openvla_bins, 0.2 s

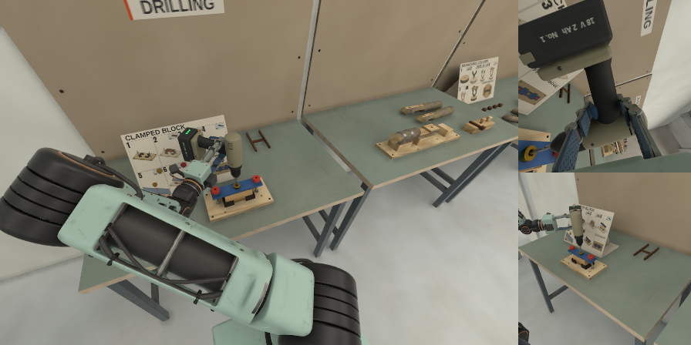R -135 -86 778, 35 -68 64, 7 -67 -74, 53. Base. Head -21 46. Camera 777, 0 -70 -72

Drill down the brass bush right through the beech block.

127 129 128 128 128 128 46 128 128 128 128 128
